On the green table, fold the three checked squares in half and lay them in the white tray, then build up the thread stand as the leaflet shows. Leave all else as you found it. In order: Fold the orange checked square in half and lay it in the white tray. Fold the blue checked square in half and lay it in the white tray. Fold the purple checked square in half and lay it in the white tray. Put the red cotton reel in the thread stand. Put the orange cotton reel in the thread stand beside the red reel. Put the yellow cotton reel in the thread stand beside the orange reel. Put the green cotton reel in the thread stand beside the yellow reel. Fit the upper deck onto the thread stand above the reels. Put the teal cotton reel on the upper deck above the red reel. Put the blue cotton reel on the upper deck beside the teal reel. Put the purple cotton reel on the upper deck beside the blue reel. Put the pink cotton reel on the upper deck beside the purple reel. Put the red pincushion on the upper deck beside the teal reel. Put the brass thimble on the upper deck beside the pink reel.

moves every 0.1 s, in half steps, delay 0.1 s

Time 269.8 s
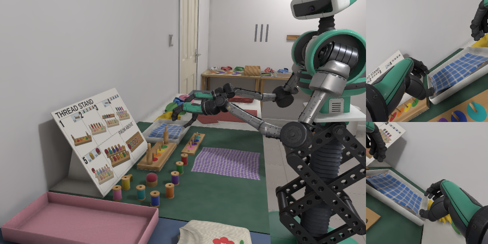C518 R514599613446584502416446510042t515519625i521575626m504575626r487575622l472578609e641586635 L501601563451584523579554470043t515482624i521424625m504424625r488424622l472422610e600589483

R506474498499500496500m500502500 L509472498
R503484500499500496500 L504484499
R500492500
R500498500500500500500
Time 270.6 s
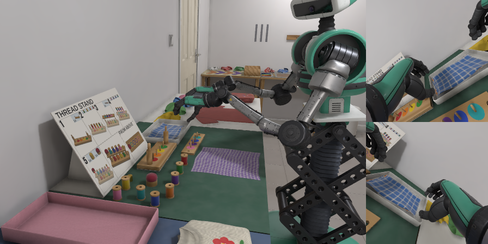C518 R515593612450586501414450510047t514516625i521578626m504578626r487578622l472580610e639584637 L503595563454586522580551469046t514484624i521423625m504422625r488422622l472420610e598588482

R495500497500496490500t501498500i500502500m500502500r500502500l501502500 L494500499496504488500t501503500i500498500m500498500r500497500l500498499
R489500496500494482500t500497500i500503500m500502500r500503500l501503500 L490498498493506482500i500497500m500497500l500497500
R485500494498492476500t500498500i500502500r500502500l500502500 L490500498490508478500
R482500494499492470500t500496500i500503500m500503500r500504500l500503500 L487500497489510473500t500504500i500496500m500497500r500497500l501497500
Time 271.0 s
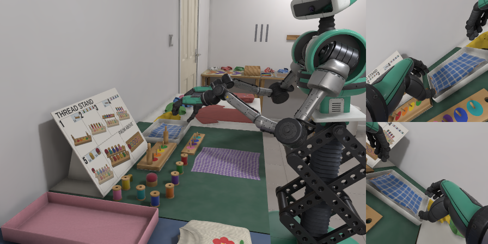C518 R514593612457590500410457507051t515514625i521580626m504580626r487580622l473583610e636582638 L502595563462590520584542465051t515486624i521420625m504420625r488420622l472417609e595586482

R482502491498490468500t500498500r500502500l500502500 L486504499486512470500t500503500i500498500r500498500
R480504491498490466500t500496500i500505500m500505500r500504500l500503500 L484504500488512469500t500505500i500496500m500496500r500495500l501498500
R481508490498488466500t500498500i500502500m500502500r500502500 L484506500488512469500t500502500i500498500m500498500r500498500l500498500
R481508490499488467500t500495500i500505500m500505500r500505500l500504500 L486508501486512470500t500505500i500495500m500495500r500495500l500496500
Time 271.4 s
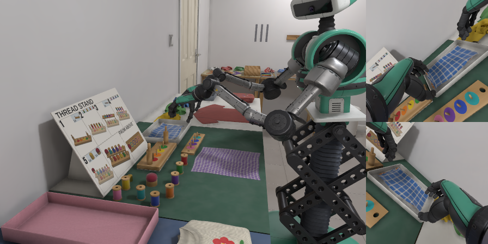C518 R511595610479598496402479501059t515510625i521584626m504584626r487584622l472586610e625576639 L500596562483598514587521455059t515490624i521417625m504416625r488416622l473414609e586580484

R481512490499490467500t500497500i500502500m500502500r500503500 L487510503485512469500t500502500i500498500m500498500r500498500l500498500
R480516488499490467500t500495500i500505500m500505500r500505500 L487516506485510469500t500505500i500495500m500495500r500495500l500496499
R480524488499490467500i500503500r500503500l500502499 L485524504483510470500t500502500i500498500m500498500r500498500l500498500
R481532487501490466500t500495500i500505500m500505500r500504500l500504498 L484532505483510470500t500505500i500495500m500495500r500495500l500496499
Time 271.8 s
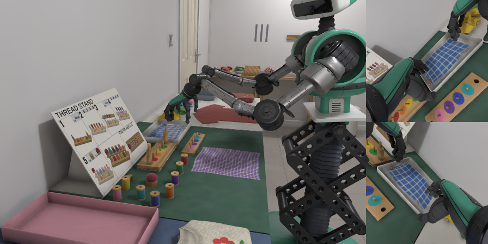C518 R508598607503600494400502494067t515506625i521588626m504588626r487589622l472589609e612570634 L498600563506600504585497448067t515494624i521412625m504412625r487411622l473410609e577572491

R481538487501490466500r500503500 L484536505484510471500t500502500i500498500m500498500r500498500
R481540487500490469500t500496500i500504500m500504500r500504500l500504499 L485540507486510473500t500505500i500496500m500495500r500496500l500496498
R483540488501492473500t500497500m500503500r500503500l500503499 L488540507487510477500t500502500i500498500m500498500r500498500l500498499
R488532492501494479500 L489532506489506483500t500503500i500497500m500497500r500497500l500497499
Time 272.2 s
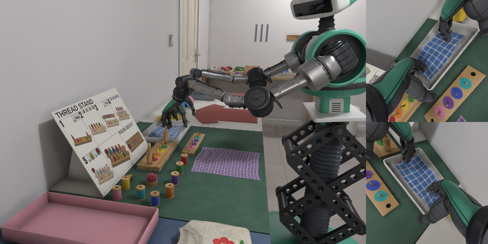C518 R506606604526596495404525486077t515501625i521593626m504593626r487593622l472595607e600561625 L496607564526596492578474443075t515498624i521408625m504408625r487408622l473407608e570563501

R493522495501496486500 L494524502493504488500t500502500
R497512497502498493500t500499500 L497512500495502494500
L500504500
hold
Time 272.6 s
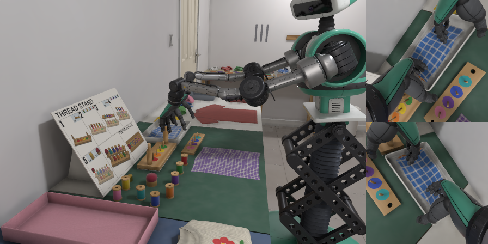C518 R505610603535593497408535484080t515499625i521594626m504594626r487594622l473592608e593554617 L496611564533593486574465442080t515501624i521406625m504406625r487406622l473405607e567555510

hold
hold
R500508500 L500508500
R500516500 L500518500
R500524500 L500524500
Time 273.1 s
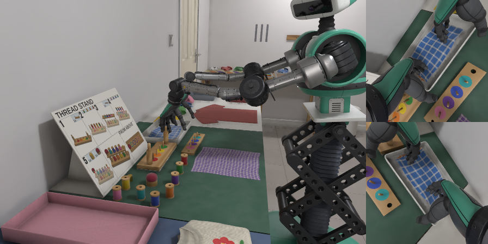C518 R504610603535594497407534484080t515499625i521594626m504594626r487594622l473592608e593554617 L496612564533593486574466442080t515501624i521406625m504406625r487406622l473404607e567555510

R501522502 L500524500
R502514499
hold
hold
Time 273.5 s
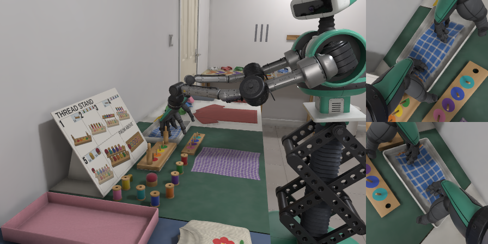C518 R505614603535594497407534484080t515499625i521594626m504594626r487594622l473592608e593554616 L496616564533593486574465442080t515501624i521406625m504406625r487406622l473404607e568555511

L502500499
hold
L500500500
hold
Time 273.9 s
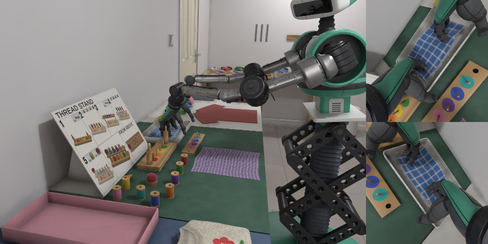C518 R505614603535594497407534484080t515499625i521594626m504594626r487594622l473592608e593554616 L496616564533593486574466442080t515501624i521406625m504406625r487406622l473404607e568555511

hold
R500500500 L500500500
R500502500 L500502500
R500504500 L500504500
R500504500 L500504500
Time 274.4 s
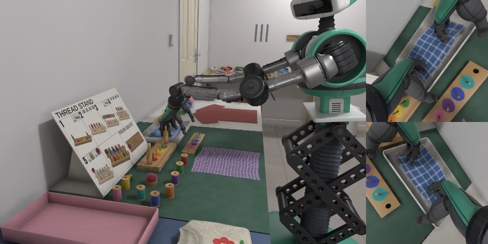C518 R505615603535594497407534484080t515499625i521594626m504594626r487594622l473592608e593554616 L496617564533593486574466442080t515501624i521406625m504406625r487406622l473404607e568555512

R500504500 L500504500
R500504500 L500504500
L500504500
R500504500 L500504500
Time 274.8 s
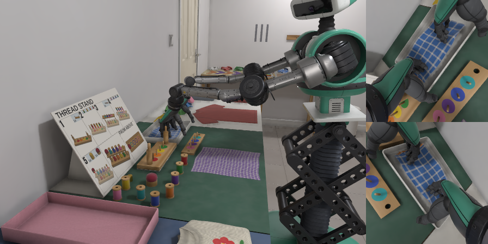C518 R504616603535594497407534484080t515499625i521594626m504594626r487594622l473592608e593554616 L496618564533593486574466442080t515501624i521406625m504406625r487406622l473404607e568555512

R500504500 L500504500
R500504500 L502504499
R501504502 L502504499
R501506502 L502506499
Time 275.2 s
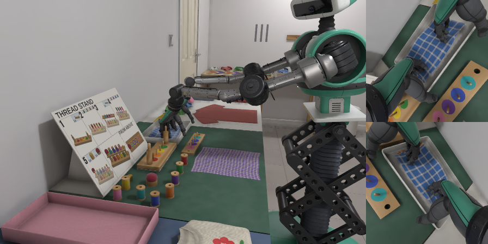C518 R504616603535594497407534484080t515499625i521594626m504593626r487594622l473592608e593554615 L496619564533594486574466442080t515501624i521406625m504406625r487406622l473404607e568555512

R500498500m500501500 L500498500m501499500
Rm500502500
hold
Rm500501500
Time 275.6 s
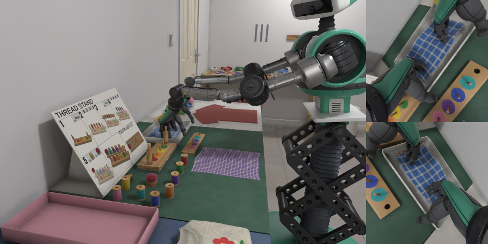C518 R504616603535594497407534484080t515499625i521594626m504594625r487594622l473592608e593554615 L496619564533594486574466442080t515501624i521406625m504406625r487406622l473404607e568555512

hold
Lm499500500
R502500499
R503500500 L502500499
R506500501 L504500499
L506500498
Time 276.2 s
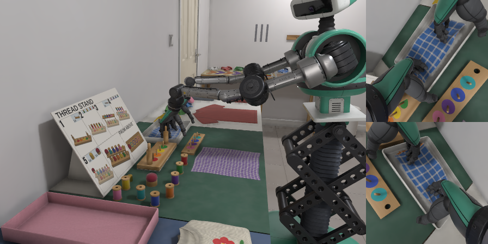C518 R505616603535594497407534484080t515499625i521594626m504595625r487594622l473592608e593554615 L496619564533593486574466442080t515501624i521406625m504406625r487406622l473404607e568555512

R504500499
R503500497 L504500499
R504500499 L504500499
R504500499 L506500498
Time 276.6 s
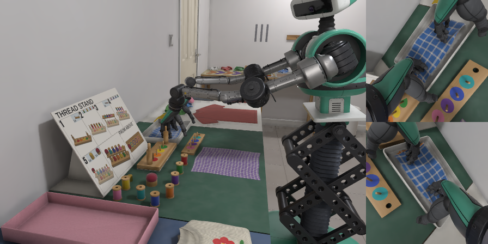C518 R505616603535594497407534484080t515499625i521594626m504595625r487594622l473592608e594556616 L497618564533594486574466442080t515501624i521406625m504406625r487406622l473404607e568556511

R504500499 L504500499
R504500499 L506500501m501500500
R504502499 L504500499
R504502499 L506500498
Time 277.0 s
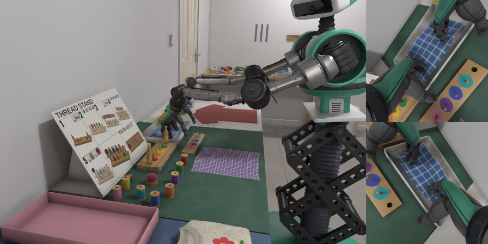C518 R506616603535594497407534484080t515499625i521594626m504595625r487594622l473592608e595557617 L497619564533594486574466442080t515501624i521406625m504406625r487406622l473404607e569558510

R504500499
R504500499
Rm500500499
hold
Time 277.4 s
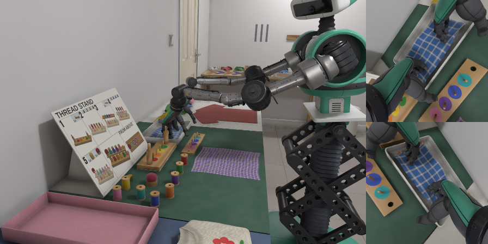C518 R507616603535594497407534484080t515499625i521594626m504595625r487594622l473592608e596558618 L498619563533594486574466442080t515501624i521406625m505406625r487406622l473404607e569559509

Lm499499500
hold
Rm500500501
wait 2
R500490500t500501500 L502490499m500500501
R503480500498500501500t500503500m500498500r500495500l500499500 L502480499501500502500t500499500r500502500l500502501
R503466500498500504500t500501500m500499500r501500500l499503499 L503466497503500503500m500501500r500501500l499500500
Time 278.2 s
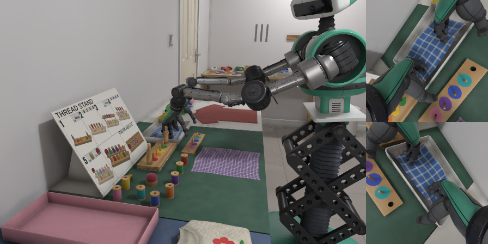C518 R507616603535594497407534484080t515499625i521594626m504595625r487594622l473592608e596558618 L498618563533593486574466442080t515501624i521406625m504405625r487406622l473404607e569559509

R504458499498500504500t500503500i500499500m500498500r500496500l499500500 L505458496503500503500t500498500i500501500m500502500l500501500
R506452498499500506500t500500499i500500499r500502500l499504498 L505452493504498505500t500496500i500502500m500500499r500504500l500503501
R508450494499502506500t500502500i500501500r500499500l500501500 L508450488503496507500t500498500m500502500r500502500l500501500
R519448485500506510500t500508500i500497500m500497500 L517448473505494509500t500496500i500502500r500501500l499498499
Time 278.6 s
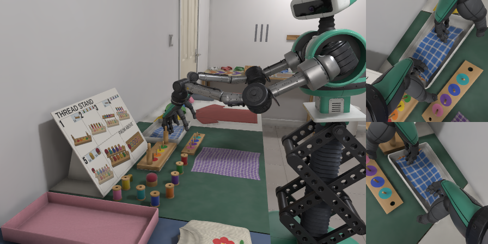C518 R507608603532595496406531484076t515502625i521593626m504593625r487591622l472592608e597559621 L498610563530595488575469442077t515499624i521407625m504407626r487407622l473409608e570561505

R533442473500508513500t500502500i500496500r500498500l500499501 L529446456504494512500t500491500i500505500m500504500r500501500l499498499
R548448464501508514500t500504500i500497500m500499500 L540448439506492513500t500499500i500501500m501500500
R554452456501508514500t500499500m500498500l500497501 L547454428506492513500t500495500i500503500m500502500r500502500l499499500
R556466452501508514500t500501500m500499500r500498500 L549466424504492512500t500502500i500501500m500503500r500502500
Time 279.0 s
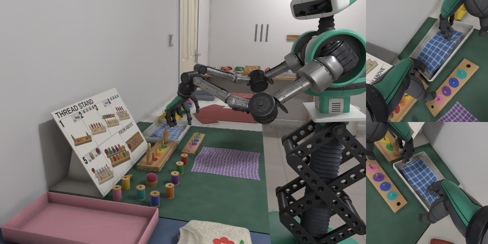C518 R512598598523597495403522489069t515506624i521590626m504590625r487591622l472592608e604565627 L503600555522597493580478445067t515492624i521411625m504409625r487410622l473412609e573568492

R555478450500508513500t500506500i500497500m500498500r500497500l500499500 L546480424504492512500t500501500i500502500m500503500r500502500
R551492448500508510500t500501500m500498500 L542492427505492509500t500499500m500501500r500502500
R547500444501508507500t500504500i500498500m500498500r500498500l500501500 L539500427504492505500t500499500i500502500m500502500r500502500l500501500
R543504439501506504500t500498500i500499500m500498500 L536506424503492503500t500496500m500501500
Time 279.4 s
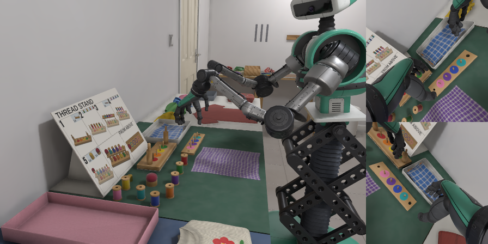C518 R523593589513599495401513495064t515509624i521588626m504588625r487588622l473587610e611572629 L512595541513599498585488449066t515493624i521412625m504412625r488412622l472410609e583575475

R541506433501506504500t500502500m500499500r500498500l499501499 L534508421501494504500t500499500i500502500m500502500r500502500
R539508424501506504500t500508500i500496500m500498500 L534510418501494504500t500498500l500501500
R538510420499508506500t500501500m500497500r500497500l500498500e506516472 L534512418501492504500t500493500i500504500m500503500r500502500l500502500
R536514421499508506500t500503500i500498500m500498500r500498500l500499500e501510476 L534514418501492504500t500499500i500501500m500501500
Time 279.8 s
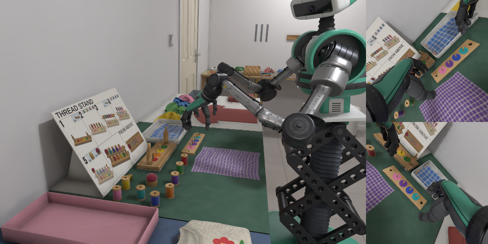C518 R531594575509600496400509500060t515511625i521587626m504587625r487586622l472587609e614577625 L518596525509600500588492453062t515491624i521414625m504413625r488414622l472412609e594577461

R535514423502506506500t500497500i500499500m500498500l500498500e493502482 L534516421501492504500t500495500i500503500m500502500r500502500l500502500
R536518424502506506500t500501500m500499500r500499500e492504478 L536518424501494504500t500502500i500501500m500503500r500502500
R536518427499508506500t500499500i500498500m500497500r500498500l500498500e499510470 L537520428502494506500t500501500i500502500r500502500l500502500
R538520433499508506500t500503500i500499500m500499500 L538522436502494506500t500498500m500501500r500502500
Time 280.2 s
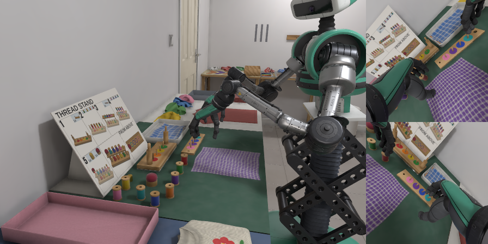C518 R538597560504600496400504505057t515512625i521584626m504584625r487584622l472585609e613578621 L525599509505600502591496458055t515486625i521417625m504416625r488416622l472415609e608576448

R540522439501506504500t500508499i500496500m500498500r500498500 L540524442501492504500t499500500i500502500m500502500r500502500l500501500
R541530446501504504500t500501500i500499500 L541530449501494502500t500496500i500502500l500501500
R539536453t500498500i500498500m500498500l500499500 L539536456t500501500i500501500
R537544460 L535542464500500500500
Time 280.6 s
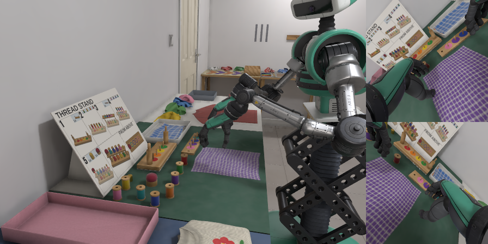C518 R545602547500600496401500510049t515517624i521581626m504582625r488582622l472584609e615581614 L533604497502600503593500462053t515486625i521419625m504418625r488418622l472416609e624574441

R533546468r500499500 L532546469m500501500
R528546474 L525546474
R522540480 L522540480
R516532485 L517532486
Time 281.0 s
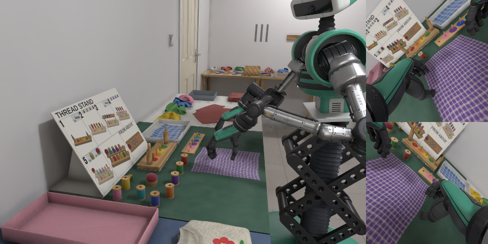C518 R552611540500600496401500510052t515514624i521581626m504581625r488581622l472583609e619585611 L540613490502600503593500462053t515487625i521419625m504419626r488418622l472417609e635573439

R512522490 L512522490
R508512494 L506512495
L502504499
hold
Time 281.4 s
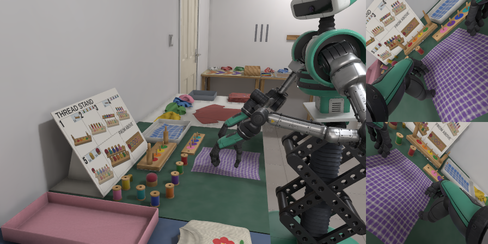C518 R555616538500600496401500510052t515514624i521581626m504581625r488581622l472583609e622586610 L542618488502600503593500462053t515487625i521419625m504420626r488418622l472417609e639573440

hold
hold
R500506500e495498504 L499506498
R500514503 L496512498
R500520503 L495516497
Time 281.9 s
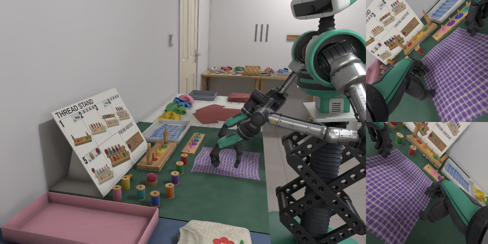C518 R555616538500600496401500510052t515514624i521581626m504581625r488581622l472583609e621586610 L542619488502600503593500462053t515487625i521419625m504420626r488418622l472417609e639573440

R500520503 L495516497
R498520501 L497516497
R498516501 L497516497
R500510500
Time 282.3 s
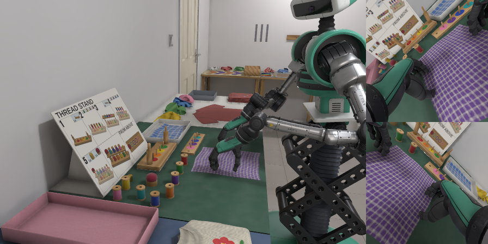C518 R554620538500600496401500510052t515514624i521581626m504581625r488581622l472583609e622587611 L541622487502600503593500462053t515487625i521419625m504420626r488418622l472417609e639573440

R500504500
hold
L500500500
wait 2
R500502500 L500502500
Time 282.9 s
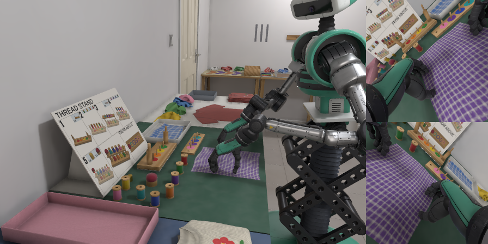C518 R554622538500600496401500510052t515514624i521581626m504581625r488581622l472583609e622587611 L541623487502600503593500462053t515487625i521419625m504420626r488418622l472417609e639574440

L500504500
L500504500
R500502500 L500504500
L500506500
hold
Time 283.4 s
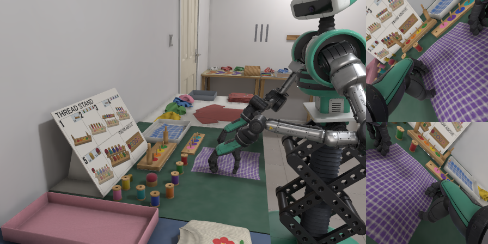C518 R554622538499600496401500510052t515514624i521581626m504580625r488581622l472583609e623587611 L541624487501600503593500462053t515487625i521419625m504420625r488418622l472417609e639574441

R500504500 Lt500499500
R500504500502502499500 Lm500499500
hold
hold
hold
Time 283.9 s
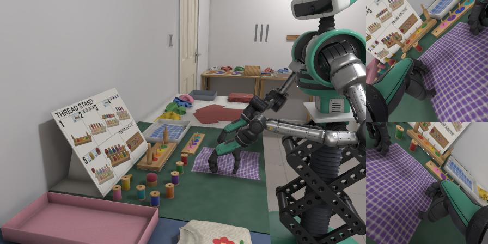C518 R554622538499600497401500511052t515514624i521581626m504581625r488581622l472583609e622587610 L541624487501600503593500462053t515487624i521419625m504420625r488418622l472417609e639574441

hold
Rm499500501 Lm499499501
hold
Lt500499500
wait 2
R501504502500500500500 L500504500
Lt501498500m500498501
R501504502500500500500m500499500
Rt500501500i500498500m500498500r500498500l500498500 Lt500497500i500502500m500501500r500502500l500502500
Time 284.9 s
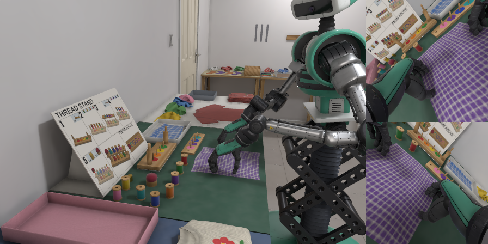C518 R554622538499600497401499511052t515514624i521581626m504581625r488581622l472583609e623587611 L541624487501600503593500462053t515487624i521419625m504420625r488418622l472417609e639574441

Rt500505500r500494500l500494500 Lt500493500i500503500m500502500r500507500l500506500
Rt501511499i500494500m500497500 Lt501487498i500507499m500504499l500506500
Rt501517498i500492499m500495499r500496500l500496500 Lt501482497i500508499m500505499r500505500l500505500
Ri500492499m500493499r500496500l500497500 Lt501484497i500508499m500506499r500504500l500504500
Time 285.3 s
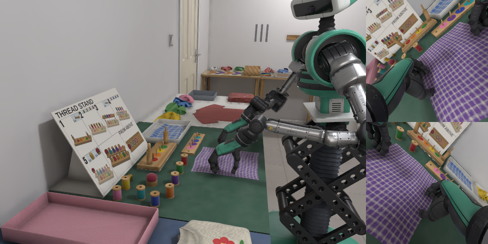C518 R554622538498600497401499510043t515520624i521576626m504580625r488576622l472578609e623587611 L541624487501600503593500462042t515480624i521424625m504421625r488425622l472423609e639574441

Rt499493501i500502500m500497500r500502500l500502500 L502504499t500494499m500506500r500504500l500504500
R502504499500500500500l500503500 Lt500501501i500502500m500506500r500505500l500505500
R500500500 L500500500500500500500r500504500l500504500
Rt500492501i500502500m500499501 L500500500t500501501i500501500m500505500r500504500l500504500
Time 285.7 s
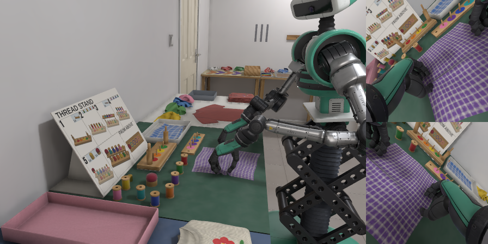C518 R554622538498600497401498511039t515523624i521576625m504577625r488577622l472579609e623587611 L541624487501600503593500462028t516471623i521430624m504425625r488430622l472428609e639574441

Rt500492500 Lt500499500i500502500m500504500r500503500
Rt500493500 Lm500503500l500502500
Lt500498500i500502500m500503500r500502500l500502500
Rt500501500 Lt499500500m500502500
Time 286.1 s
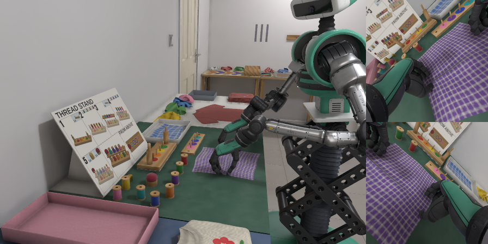C518 R554622538498600497401499510048t515514624i521577625m504577626r488577622l472579609e623587611 L541624487501600503593500462026t516471623i521431625m504430625r488433622l472431609e639574441

Rt500504500i500499500m500498500r500496500l500496500 Li500501500
R502502499500500500500t501509499i500496499m500497499r500494500l500494500 L500502500t499503501i500499501m500501500r500498500l500498500
Rt500502500i500499500m500499500r500501500l500501500 L500502500499500498500t499505501i500498501m500499500r500495500l500496500
Rr500503500l500503500 Lt500505501r500495500l501495500
Rt500501500i500500501m500499500r500499500l500499500 L502504499t500502501i501500500m500501501r500498500l501498500
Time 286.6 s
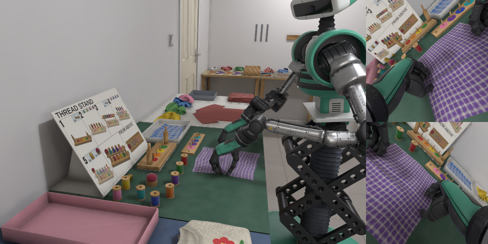C518 R554622538498600497401498510041t515519624i521575625m504576625r488573622l472575609e623587611 L541624487501600503593500462028t515473624i521431625m504430625r488432622l472430609e639574441

R500502500500500500500t500507499i500496499m500497499r500495500l500495500
Rt501513498i500493499m500496499l500495500 Ll500501500
Rt500510498i500495499r500496500l500496500 L504504499t500501500
R500500500t501511498i500495500m500496500 Lt500497500i499501500m500501500r500505500l500505500
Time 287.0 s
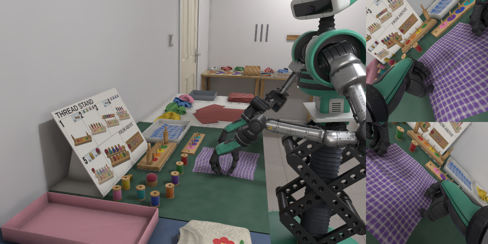C518 R554622538498600497401498510035t515523624i521572625m504574625r488572622l472574609e623587611 L541624487501600503593500462029t515475625i522431625m504430625r488430622l473428609e638574441

Rt500504500r500497500l500497500 L504504499t500492498i499504499m500503499r500506500l500506500
R502502499t499490502i500504501m500501501r500504500l500504500 Lt501488497i499506499m500504499
R500500500 L500500500500500500500t501489497m500505499
Li500503499r500501500
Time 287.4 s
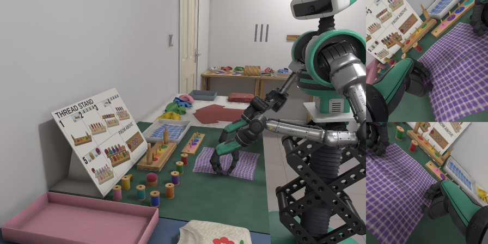C518 R554623538498600497401498510025t516530623i521568625m504572625r488569622l472571609e623587611 L541624487501600503593500462021t515468623i521434625m504430625r488436622l473434609e639574441

Rt500494501 Li500502499r500502500l500501500
R500500500t500495501m500502501 Lt500498500i500502500m500502500l500502500
hold
Rt500496501 Lm500502500r500501500l500502500
Rm500502500 Lt499501501r500502500l500502500
